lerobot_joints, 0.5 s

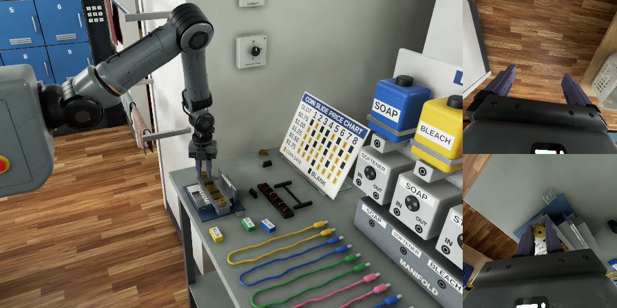R joints 13 125 -73 121 -27 7 -56, 148 -596 56, 0 0 -100, -44 -90 0, 24. L joints 33 -12 -13 73 -9 -108 25, 579 58 33, 0 0 -100, 0 100 0, 94. Torso joints 558. Base. Camera -916 -289 786, 80 -31 -51, -37 -93 -1
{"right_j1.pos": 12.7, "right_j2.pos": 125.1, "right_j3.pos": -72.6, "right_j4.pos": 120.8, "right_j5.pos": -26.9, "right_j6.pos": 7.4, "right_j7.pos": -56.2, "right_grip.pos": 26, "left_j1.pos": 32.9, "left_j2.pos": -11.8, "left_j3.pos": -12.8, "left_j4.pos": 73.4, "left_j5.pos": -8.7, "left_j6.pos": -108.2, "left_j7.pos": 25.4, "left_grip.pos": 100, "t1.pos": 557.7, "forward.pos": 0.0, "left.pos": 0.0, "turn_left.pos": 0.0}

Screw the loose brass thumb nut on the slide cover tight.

{"right_j1.pos": 21.4, "right_j2.pos": 123.8, "right_j3.pos": -75.9, "right_j4.pos": 120.9, "right_j5.pos": -33.0, "right_j6.pos": 5.9, "right_j7.pos": 3.8, "right_grip.pos": 0, "left_j1.pos": 32.8, "left_j2.pos": -11.8, "left_j3.pos": -12.8, "left_j4.pos": 73.5, "left_j5.pos": -8.7, "left_j6.pos": -108.2, "left_j7.pos": 25.4, "left_grip.pos": 100, "t1.pos": 557.8, "forward.pos": -0.1, "left.pos": 0.1, "turn_left.pos": 0.0}
